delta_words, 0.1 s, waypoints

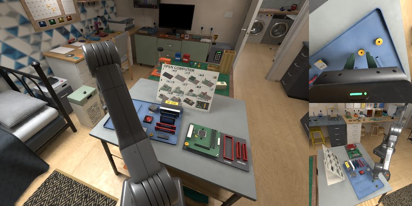R -219 696 656, 1 100 0, -72 1 69, 34. Base. Camera 744, 0 65 76, 100 0 0

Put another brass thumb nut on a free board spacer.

R left 3 down 5 away 2 ccw 1 B500500500
